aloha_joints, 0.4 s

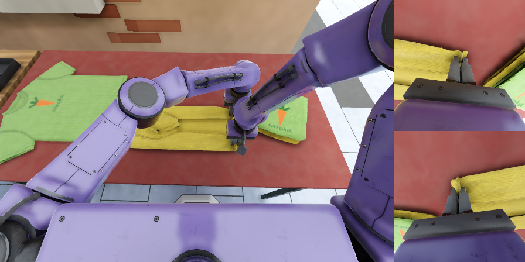R joints 147 -7 16 128 -2 -21 31, 372 -147 17, 1 1 -100, 3 100 1, 7. L joints 92 -20 66 45 -45 -88 -94, 512 -152 18, 0 -1 -100, -2 -100 0, 7. Torso joints 692. Base. Head 0 62. Camera 113 1 589, 47 0 -88, 0 -100 0
[1.608, -0.350, 1.155, 0.778, -0.778, -1.543, -1.634, 0.08, 2.572, -0.128, 0.276, 2.242, -0.038, -0.360, 0.539, 0.08, 0.692, 0.000, 0.000, 0.000, 0.001, 1.081]

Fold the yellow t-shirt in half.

[1.608, -0.348, 1.163, 0.774, -0.769, -1.547, -1.640, 0.06, 2.581, -0.141, 0.279, 2.237, -0.031, -0.385, 0.551, 0.06, 0.691, 0.000, 0.000, 0.001, -0.001, 1.081]
